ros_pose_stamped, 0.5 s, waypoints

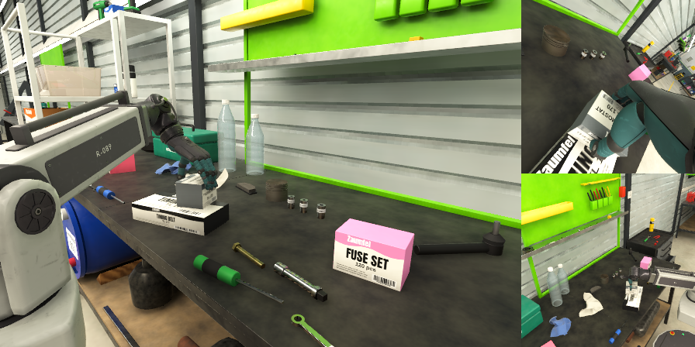R 506 207 107, 0 -1 -100, 50 -87 1, 78, tips 16 3 122, 21 98 121, 4 93 123, -13 92 119, -28 96 101. Camera 57 -511 344, 67 70 -24, 72 -69 0
pose: {position: {x: 0.5061, y: 0.2074, z: 0.1074}, orientation: {x: 0.966, y: 0.258, z: -0.001, w: 0.003}}
gripper: {position: 0.0775}
thumb: {thumb_x: 0.0156, thumb_y: 0.0029, thumb_z: 0.1222}
index: {index_x: 0.0209, index_y: 0.0981, index_z: 0.1207}
middle: {middle_x: 0.0039, middle_y: 0.0928, middle_z: 0.1231}
ring: {ring_x: -0.0126, ring_y: 0.0923, ring_z: 0.1193}
little: {little_x: -0.0279, little_y: 0.0964, little_z: 0.1009}

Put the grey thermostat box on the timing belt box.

pose: {position: {x: 0.5061, y: 0.2075, z: 0.1074}, orientation: {x: 0.966, y: 0.258, z: -0.001, w: 0.003}}
gripper: {position: 0.0931}
thumb: {thumb_x: 0.0165, thumb_y: -0.0144, thumb_z: 0.1207}
index: {index_x: 0.0207, index_y: 0.1182, index_z: 0.1101}
middle: {middle_x: 0.0039, middle_y: 0.1095, middle_z: 0.1170}
ring: {ring_x: -0.0128, ring_y: 0.1024, ring_z: 0.1163}
little: {little_x: -0.0290, little_y: 0.1041, little_z: 0.0967}
